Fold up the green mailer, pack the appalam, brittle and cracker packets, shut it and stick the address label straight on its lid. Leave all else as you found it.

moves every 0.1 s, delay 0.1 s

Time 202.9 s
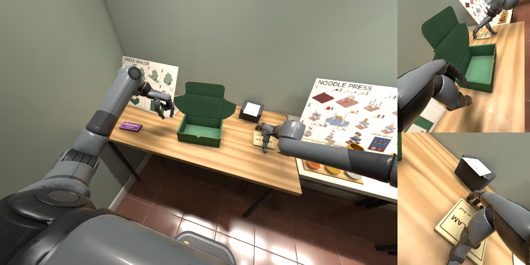C546 R588637365494600504512497599096t517466608i531625610m506627611r480627608e618552263 L464604376511597477411500454010t517472624i525435625m506456575r487460566e410590300 E518547

R500497500t501515510i499488509m500488509r501489509
R501499499t501515507i499487508m500486508r501489508
R501501499t500510505i499487507m500485507r501488506
R501501499t500506503i499488505m500485505r501486504
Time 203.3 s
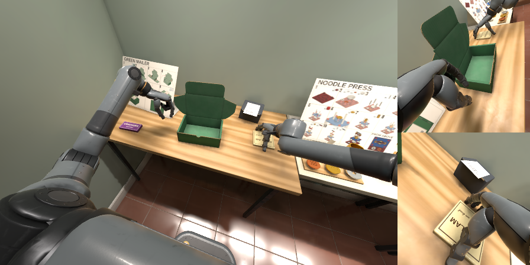C546 R588635365494600504512497599096t517476616i530613620m506619619r481614617e618551262 L464604376511597477411500454010t517472624i525435625m506456575r487460566e411590300 E518547

Rt500494497i500499500m500485504
R500503498t500494497i501500500m500498500r500499500
R500502498t500503502i500496502m500496501r500502500
R500501498t499513505i499489503m500494501r500501500
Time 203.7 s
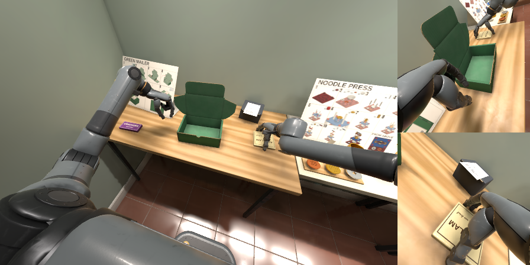C547 R588635365495600505512496599096t517475616i529607623m506611622r482603621e618551262 L464604376511597477411500454010t517472624i525435625m506456575r487460566e410590300 E518547

Rt499515506i499489504m500493502
R500500498t500518505i499485503m500486503r500498500
Rt502520504i499484502r501493500
R500500499t502520504i499481502m500489501r501492500
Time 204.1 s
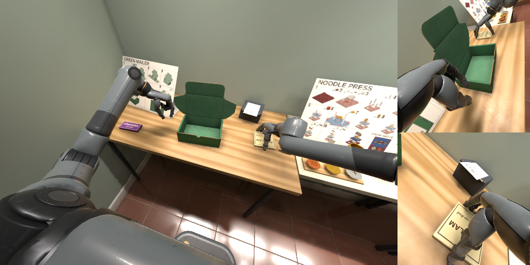C547 R588634365494600504512496599096t515482620i529603624m506607624r482603621e618550262 L464604376511597477411500454010t517472624i525435625m506456575r487460566e410590300 E518547

Rt502518504
Rt501516503i498480503r500496501
Rr500495501
hold
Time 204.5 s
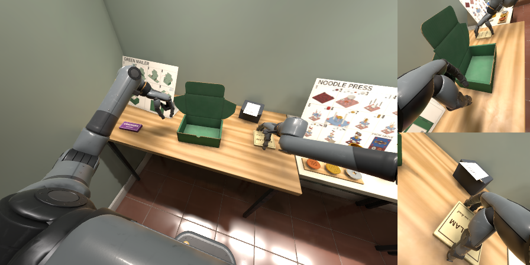C547 R588634365495600504512497599096t517485621i529605623m506602624r483600621e618550262 L464604376511597477411500454010t517472624i525435625m506456575r487460566e410590300 E518547

Rt500513503i498482504m500494501r500496501
Rt500508502i499484504m500496501r500497501
Rt500504501i499486503m500497501
Rt500510502i498479503m500495501
Rt500516503i498477503m500494500
